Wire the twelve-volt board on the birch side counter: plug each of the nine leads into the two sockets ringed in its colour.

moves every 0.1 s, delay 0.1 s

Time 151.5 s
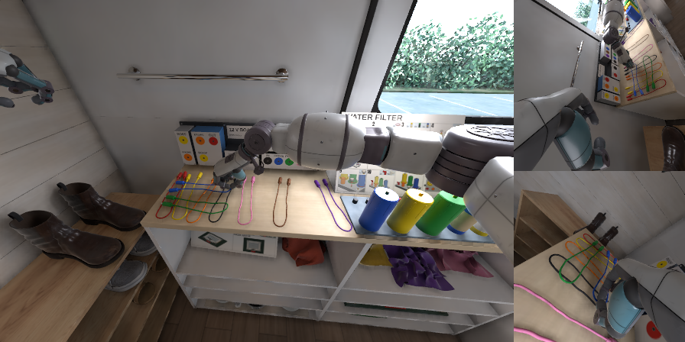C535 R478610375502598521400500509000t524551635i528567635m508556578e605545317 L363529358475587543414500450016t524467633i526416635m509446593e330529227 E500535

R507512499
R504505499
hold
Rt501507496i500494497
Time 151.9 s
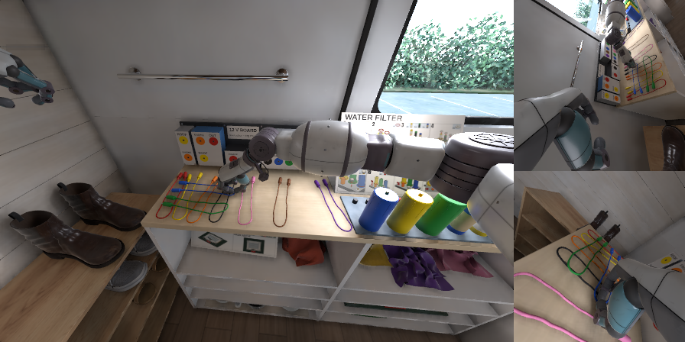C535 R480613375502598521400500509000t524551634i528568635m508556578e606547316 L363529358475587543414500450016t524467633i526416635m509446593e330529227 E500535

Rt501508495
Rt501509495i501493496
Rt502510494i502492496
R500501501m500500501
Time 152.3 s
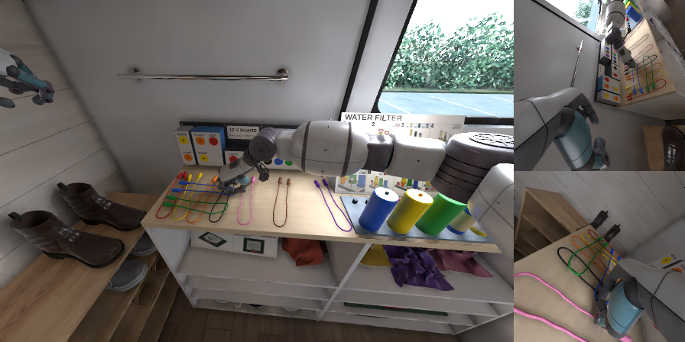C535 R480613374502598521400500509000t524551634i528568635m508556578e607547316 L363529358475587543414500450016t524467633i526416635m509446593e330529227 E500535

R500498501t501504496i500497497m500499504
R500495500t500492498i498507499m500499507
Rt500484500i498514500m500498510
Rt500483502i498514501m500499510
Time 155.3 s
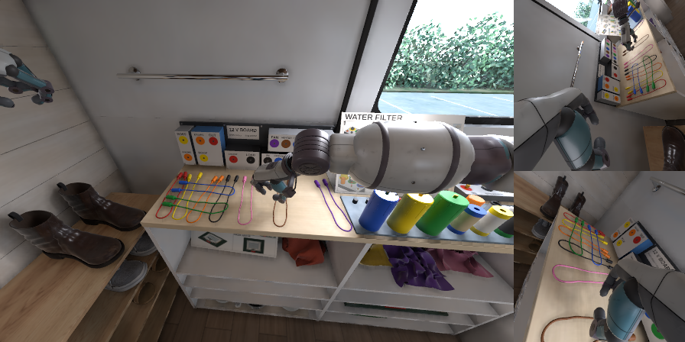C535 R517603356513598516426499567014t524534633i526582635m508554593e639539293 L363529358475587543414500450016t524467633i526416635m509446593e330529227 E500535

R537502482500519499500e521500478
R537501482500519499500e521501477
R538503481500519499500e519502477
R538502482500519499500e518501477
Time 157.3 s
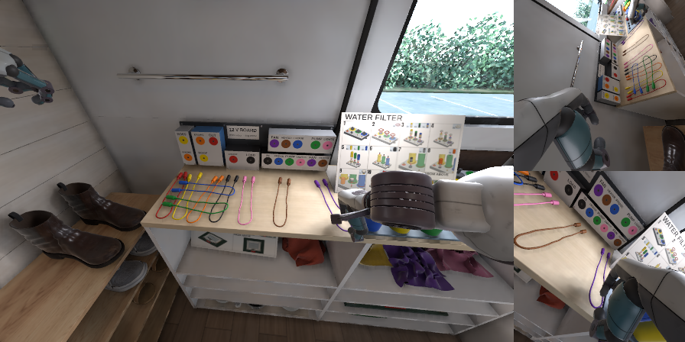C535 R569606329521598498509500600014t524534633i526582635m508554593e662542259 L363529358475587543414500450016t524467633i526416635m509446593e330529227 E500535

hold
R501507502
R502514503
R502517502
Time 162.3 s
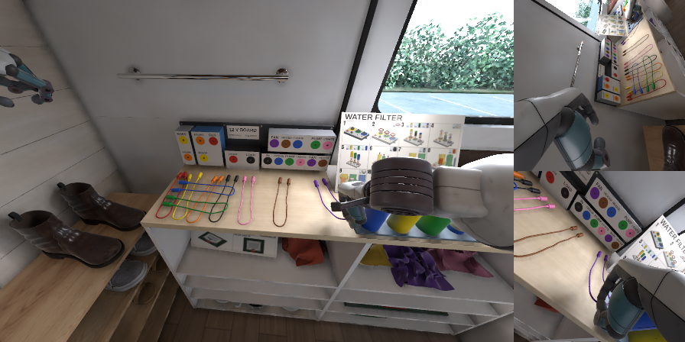C535 R569599335520598498509500600000t524550634i528567635m509555578e661539261 L363528358475587543414500450016t524467633i526416635m509446593e330529227 E500535

R495462525e492481515
R497462525
R497464526501500499500
R499467528502500499500
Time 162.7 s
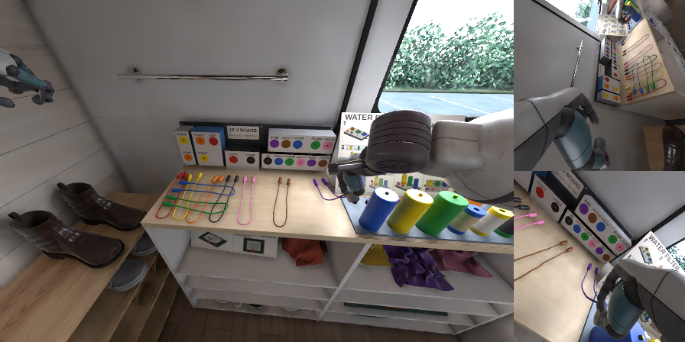C535 R568586344520598498509500600000t524550634i528567635m509556578e659534266 L363529358475587543414500450016t524467633i526416635m509446593e330529227 E500535

R499470529
R501472530503500500500
R501474531504500500500e492489511
R502476531504500499500
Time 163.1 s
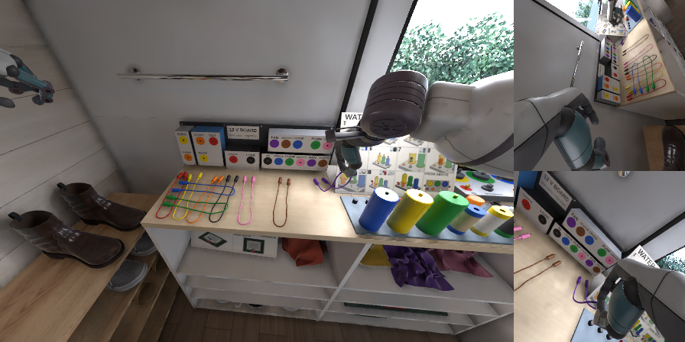C535 R568572357521598502509497600000t524550634i528567635m509556578e654529272 L363529358475587543414500450016t524467633i526416635m509446593e330529227 E500535

R502477531504500499500
R502479531504500500500
R503480530505500500500
R503482528506500499500e494493507
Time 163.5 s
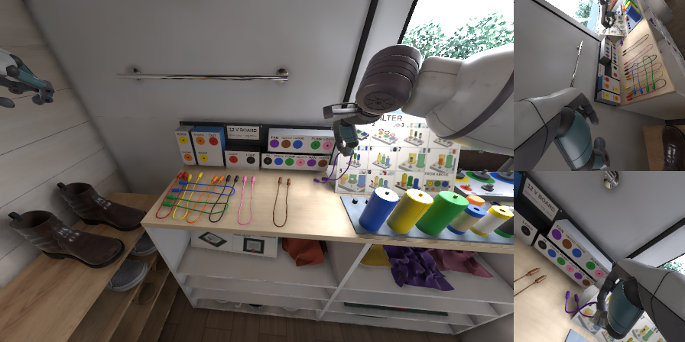C535 R569563370521598506509492599000t524550634i528567635m509556578e651526277 L363529358475587543414500450016t524467633i526416635m509446593e330529227 E500535

R502485525508500499500t501507496
R502488522510500499500t502508495i501494497
R501491519511500499500t502509495
R502492518511499499500t502510494i501493496
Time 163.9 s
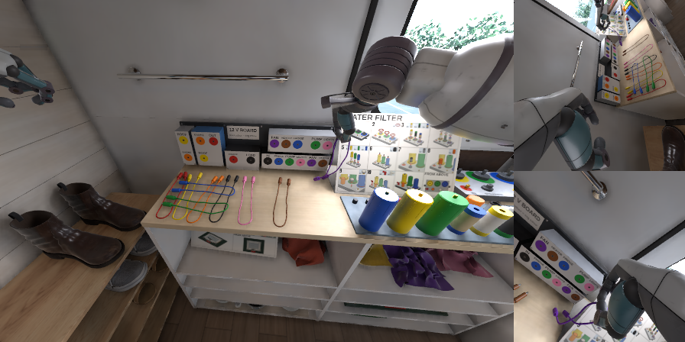C535 R570558379523596516509481598000t524550634i528567635m509556578e650525279 L363529358475587543414500450016t524467633i526416635m509446593e330529227 E500535

R502492517511499499500t502511494i501492496
R502492517510500499500i501491495
R501491514509500500500i502491495
R500489510507500500500t502510494i501492496e499498501
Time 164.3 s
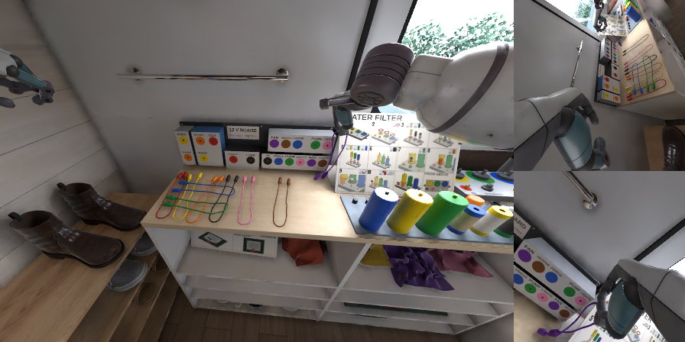C535 R571554387524593529508468594000t523551634i528567635m509556578e649527279 L363529358475587543414500450016t524467633i526416635m509446593e330529227 E500535

R500485505t502507496i501495498e500494499
R500482502t502506497i501496498e498491500 Le500500499
R500485500
R500488500
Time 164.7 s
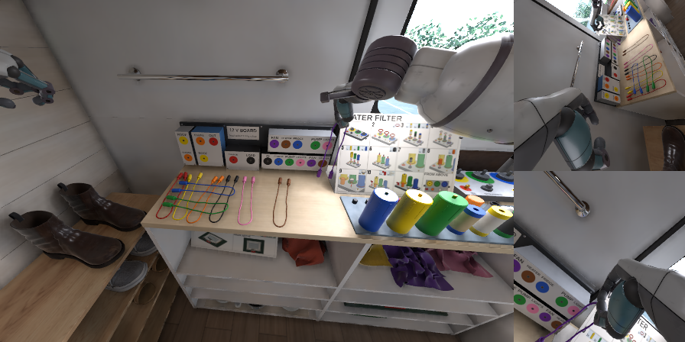C535 R571548389524591534508464593000t523550634i528567635m509556578e649524279 L363529358475587543414500450016t524467633i526416635m509446593e330528227 E500535

hold
hold
hold
hold
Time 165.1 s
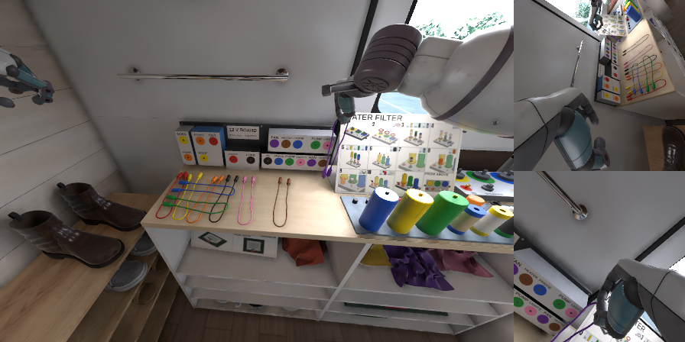C535 R571546389524591534508463593000t524550635i528567635m509556578e649524279 L363529358475587543414500450016t524467633i526416635m509446593e330528227 E500535

hold
hold
hold
hold
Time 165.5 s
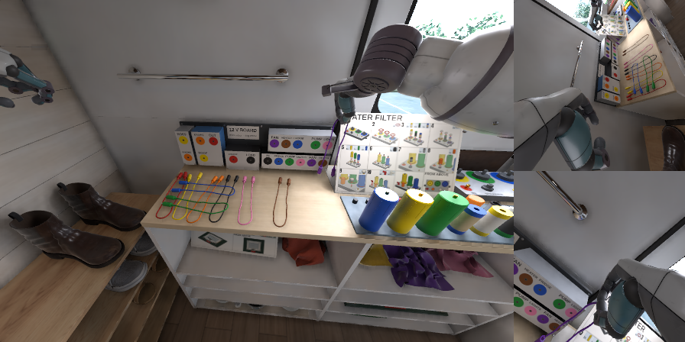C535 R571546389524591534508463593000t524550635i528567635m509556578e649524279 L363529358475587543414500450016t524467633i526416635m509446593e330528227 E500535

hold
hold
hold
R498499500
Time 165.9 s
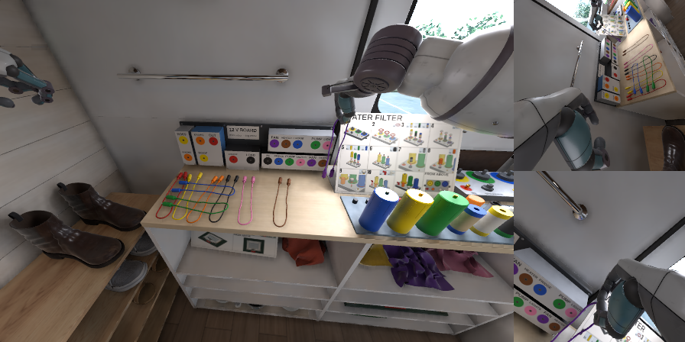C535 R571546389524591534508464593000t524550635i528567635m509556578e649524279 L363529358475587543414500450016t524467633i526416635m509446593e330528227 E500535

R495499500
R490500500
R486500501
R480500502
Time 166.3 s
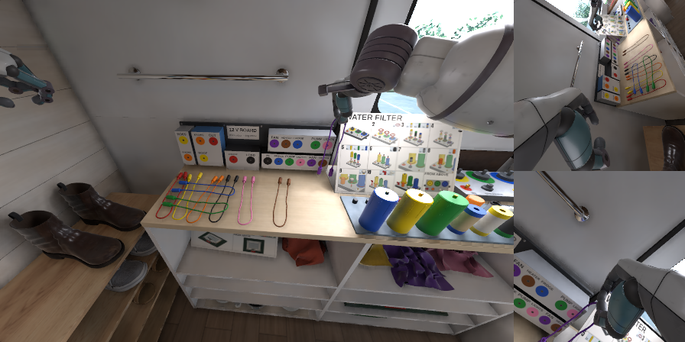C535 R567546389524591534508464593000t524550635i528567635m509556578e647523281 L363529358475587543414500450016t524467633i526416635m509446593e330528227 E500535

R474500502500501500500e485494517
R469500502e480492521
R464499502e477491523
R459499503
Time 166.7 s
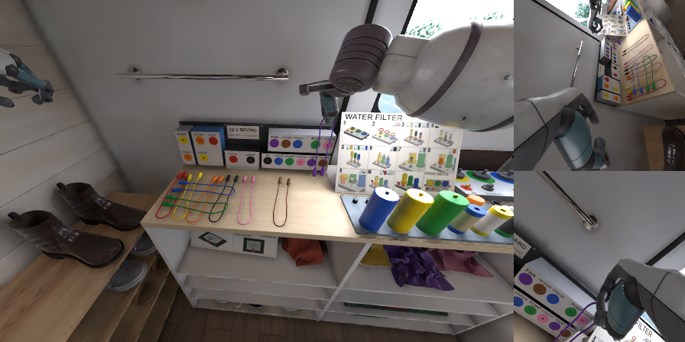C535 R557546390524591533509464593000t524550635i528567635m509556578e642522287 L363529358475587543414500450016t524467633i526416635m509446593e330528227 E500535

R454501503
R451500504e466493529
R450500504e463490528
R454499503
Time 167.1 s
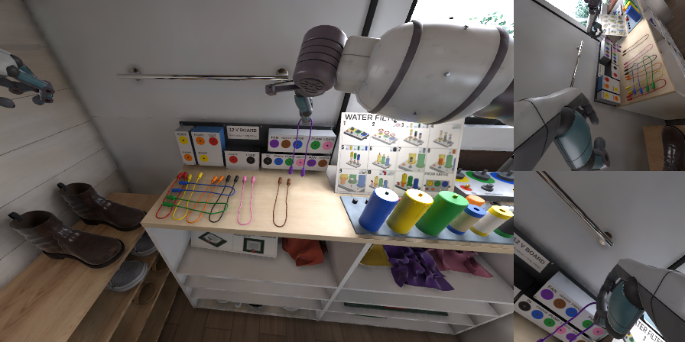C535 R539546391524591533509464593000t524550635i528567635m509556578e630519298 L363529358475587543414500450016t524467633i526416635m509446593e330528227 E500535

R458500502
R465499502500501500500t501507496
R469500502t501506496e472495516
R475500502e477495512
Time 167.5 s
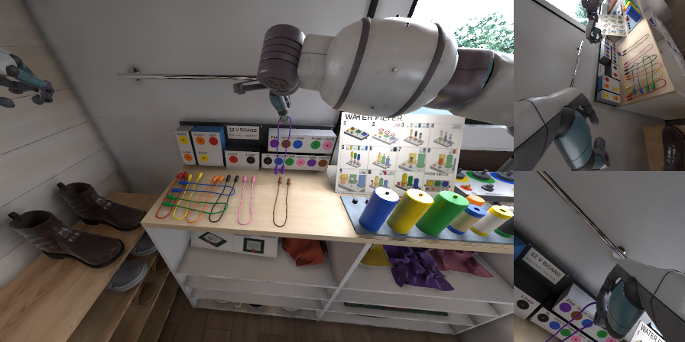C535 R522546392524591533510464593000t524550634i528567635m509556578e616517308 L363529358475587543414500450016t524467633i526416635m509446593e330528227 E500535

R479500501e482496509
R486500501500500501500 Le500502502
R490499501
R496501500
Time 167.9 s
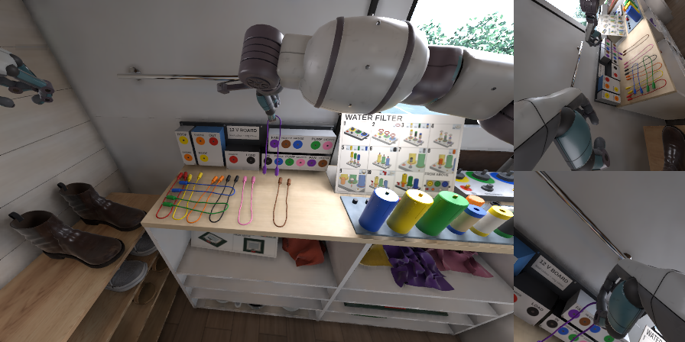C535 R514546393524592532510464593000t524550634i528567635m509556578e608516313 L363529358475587543414500450016t524467633i526416635m509446593e330529227 E500535

R498500500500500500500
hold
hold
R500506500
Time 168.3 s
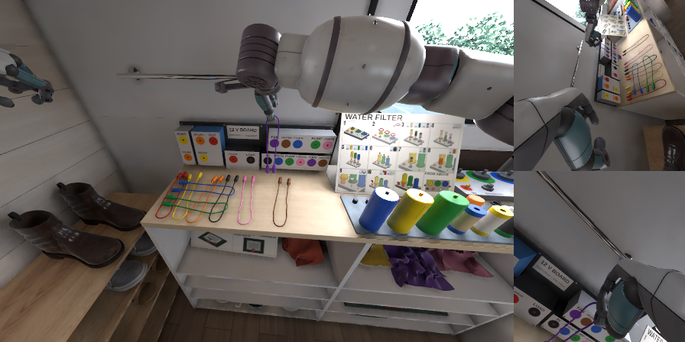C535 R514546393524592532510464593000t524550634i528567635m509556578e607516313 L363529358475587543414500450016t524467633i526416635m509446593e330529227 E500535

R500512500
R500520499499500500500e501507501
R500523498498500500500e501509502
R499521491494500501500e502507501
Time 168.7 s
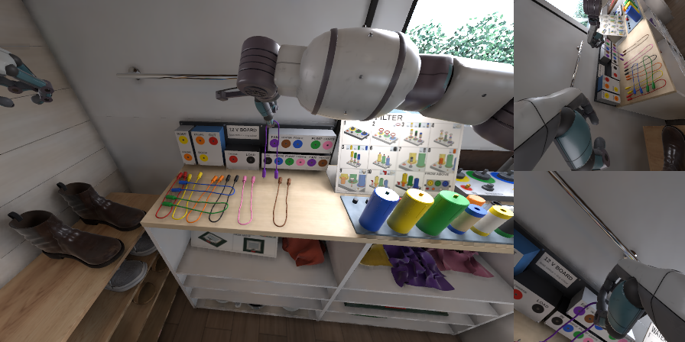C535 R514552393524592531510466593000t524550634i528567635m509556578e608519313 L363528358475587543414500450016t524467633i526416635m509446593e330529227 E500535

R498517484490500501500
R498514478487500501500t501507496
R497514475486500501500t501506497
R497517472487501501500t502507496i501495498
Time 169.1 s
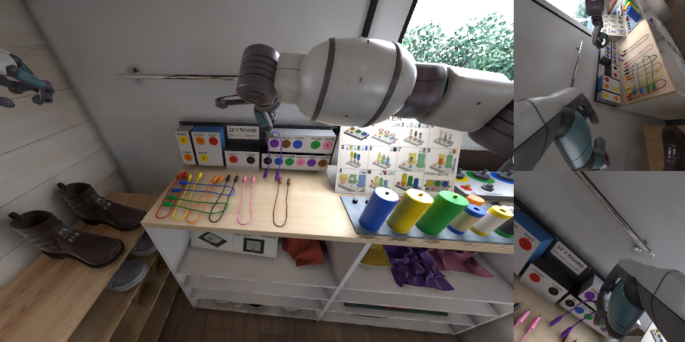C535 R513559385522596519511479597000t524550634i528567635m509556578e608521314 L363529358475587543414500450016t524467633i526416635m509446593e330529227 E500535

R496522468490501501500t502508495i501494497e502505500
R496525465492500500500t501507496i500495498
R496526463493500500500t502508495i501494497
R496529463493500500500t502509495
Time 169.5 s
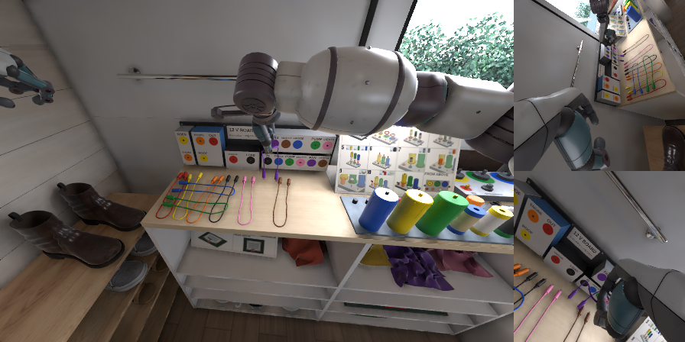C535 R511568372522597506511491599000t523550634i528567635m509556578e608523314 L363529359475587543414500450016t524467633i526416635m509446593e330529227 E500535

R496529464494500501500t502510494i501492496e504513500
R497531466495500501500t502511493i501491495
R497532468t502512493e500505500
R497536470498500500500t502510494i501492496e499498500
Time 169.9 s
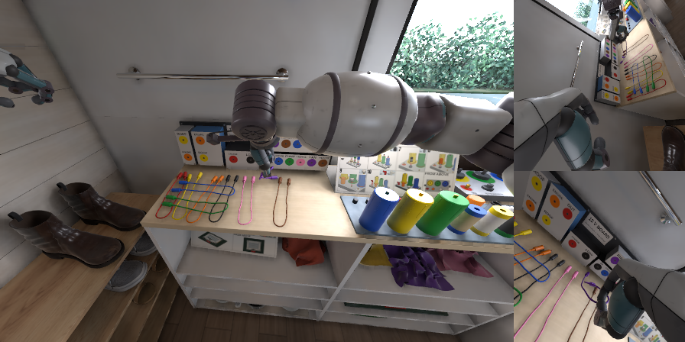C535 R510580357520598499511498599000t523550634i528566635m509556578e610529314 L363529358475587543414500450016t524467633i526416635m509446593e330529227 E500535

R496537471t502509495i501493497e498502501
R497538472t502508495i501494497e495515503
R497538473t502507496i501495497e495520504
R498537476i501496498e497521503
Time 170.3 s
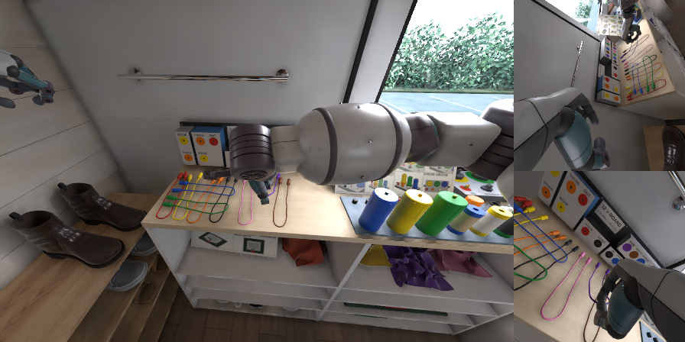C535 R508596345521598498511499599000t523550635i528566635m509556578e609531314 L363529358475587543414500450016t524467633i526416635m509446593e330528227 E500535

R498531479e494518503
R498528482e496517502
R498526484e495517502
R498517490e496511501
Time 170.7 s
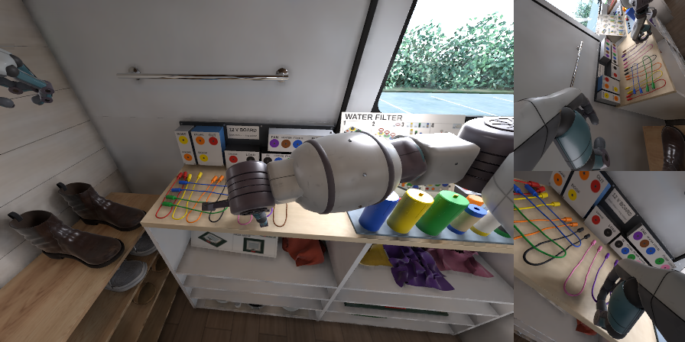C535 R507609337521598498511500599000t524550635i528567635m509556578e608540316 L363529358475587543414500450016t524467633i526416635m509446593e330529228 E500535

R499514492e496507502
Re498502501
hold
Ri501494498
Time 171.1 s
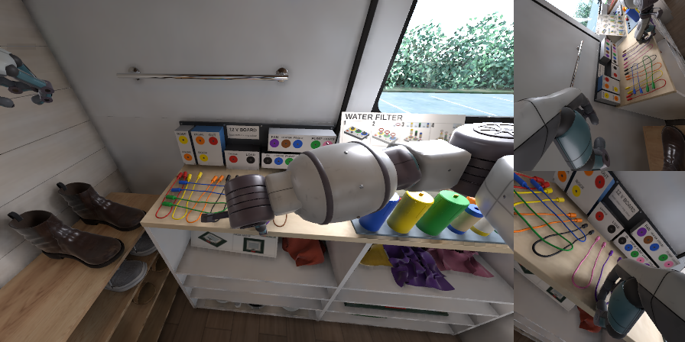C535 R507612334520598498511499599000t524551634i528567635m509556578e607542316 L363528358475587543414500450016t524467633i526416635m509446593e330529227 E500535

Rt502508495i501494497
Rt502509495i501493497
Rt502510494i501492496
Rm500500501
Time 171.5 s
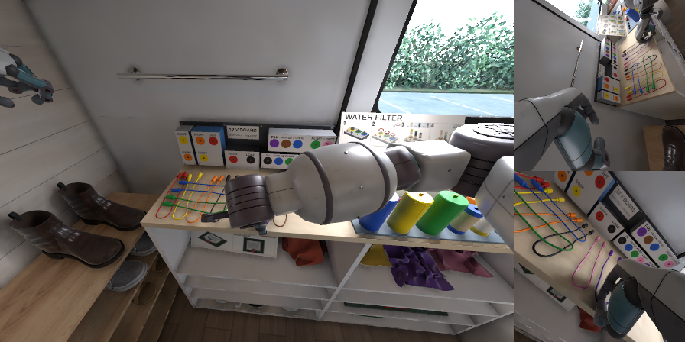C535 R507612334520598498511500599000t524551634i528567635m509556578e607542316 L363529358475587543414500450016t524467633i526416635m509446593e330529227 E500535

R500498500t502504496i501497498m500499504
R500495500t501493498i499508499m500498509
Rt501484501i498515500m500500510
Rt500484500i497515501m500500508
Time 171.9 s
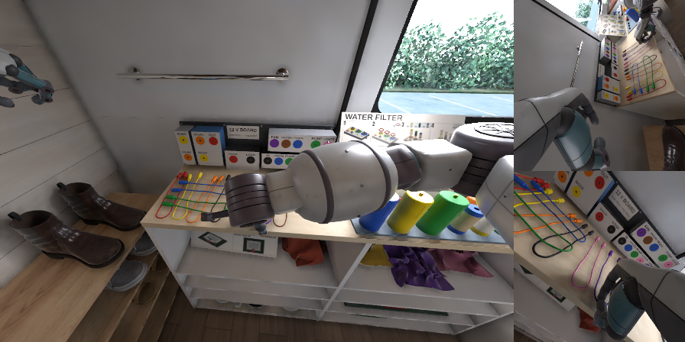C535 R507611334520598498511500599000t524545633i527574634m509554586e607542316 L363529358475587543414500450016t524467633i526416635m509446593e330529227 E500535

Ri499509501m500500507
R500498500t500496499
R500493500t500499500
R500486500e499481500
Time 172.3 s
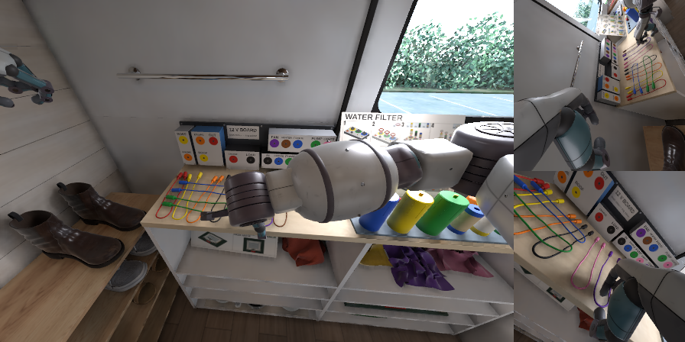C535 R507610334520598498511500599014t524534633i526583635m509554593e607541316 L363529358475587543414500450016t524467633i526416635m509446593e330529227 E500535

R501481500e499469499
R500479500e498471499
R500483500e499483499
R500489500
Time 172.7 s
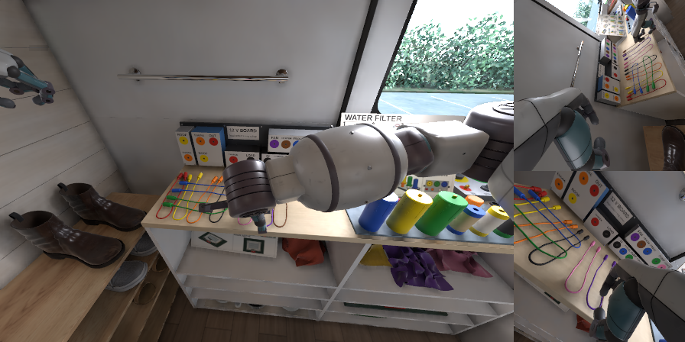C535 R507603334520598498511500599014t524534633i526583635m509554593e606531316 L363529358475587543414500450016t524467633i526416635m509446593e330529228 E500535

R500493501
hold
hold
hold
R502500504499497499500t500496500i499503500
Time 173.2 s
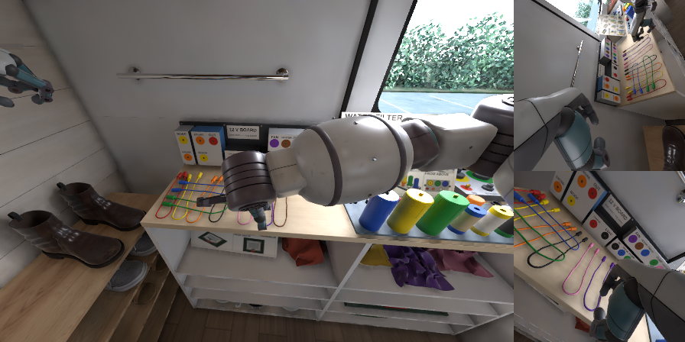C535 R507601334520598498511500599014t524534633i526583635m509554593e607530315 L363528358475587543414500450016t524467633i526416635m509446593e330529227 E500535

R505500508498493498500t500493501i499507500
R507500512498489497500t500490500i499510500
R508500513498487497500t499489506i498511506
R510500516498484496500t498489512i497510512
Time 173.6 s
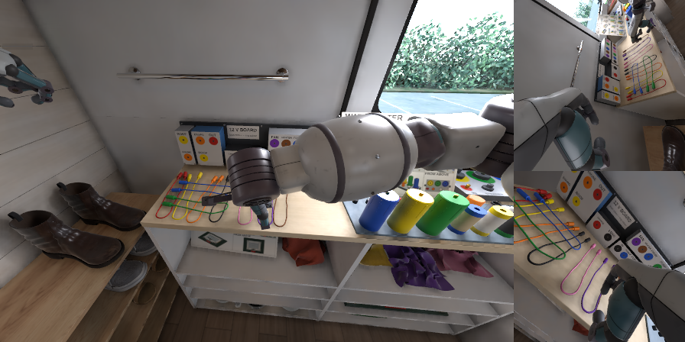C535 R509601337523597498502502600024t524527634i525589635m509554593e609529314 L363529358475587543414500450016t524467633i526416635m509446593e330529227 E500535

R511500518498482496500t497490516i497510516e518494488
R512500519498481495500t498491513i498509512e518494488
R511500519498481495500t501495508e519495488
R511500519499482496500t501498503i500502502e517496488
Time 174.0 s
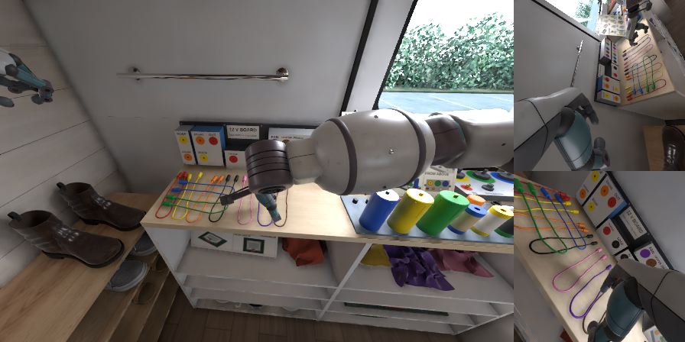C535 R514600345531595502475506597047t521512651i521605653m509554593e618526308 L363528358475587543414500450016t524467633i526416635m509446593e330528227 E500535

R511500519499482496500t500499501e517494488
R512501518499481495500t499498500
R512500518500481495500
R512500519500482495500
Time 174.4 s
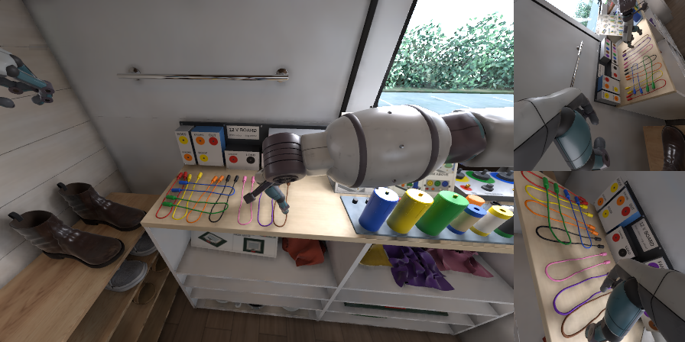C535 R518601353536593510451510587049t521511653i521606654m509554593e624525304 L363529358475587543414500450016t524467633i526416635m509446593e330529227 E500535

R512500518501482495500
R512500518501481495500
R512501518501481495500e512497490
R512501518501481495500e512497490
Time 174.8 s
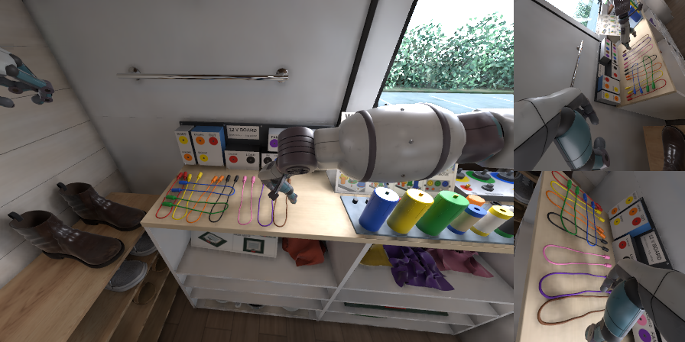C535 R523601361540589521431514571050t521510653i521606654m509554593e629525300 L363529358475587543414500450016t524467633i526416635m509446593e330529227 E500535

R512500518502482495500e512497490
R511500516502483496500e510498491
R510500514502485497500e509497492
R507500511502489498500
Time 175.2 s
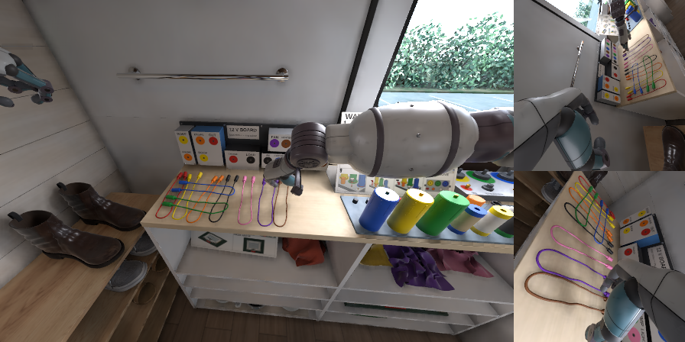C535 R528601368539586533417518553050t521510653i521606654m509554593e633524297 L363529358475587543414500450016t524467633i526416635m509446593e330529227 E500535

R505501508501492498500
R504500506501494499500
R504500505501495499500
hold
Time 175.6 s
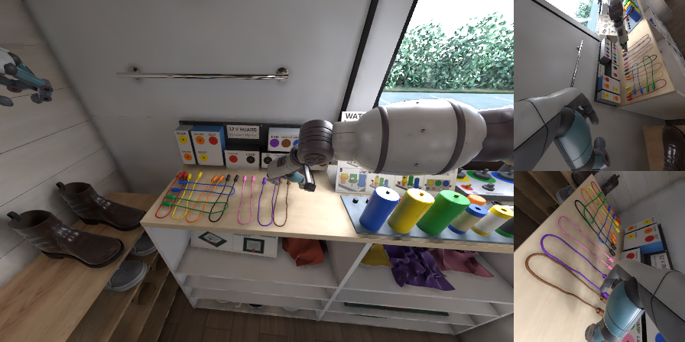C535 R530600371537585538412519544050t521510653i521606654m509554593e634523295 L363528358475587543414500450016t524467633i526416635m509446593e330528227 E500535

hold
hold
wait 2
R500504500
R500509500
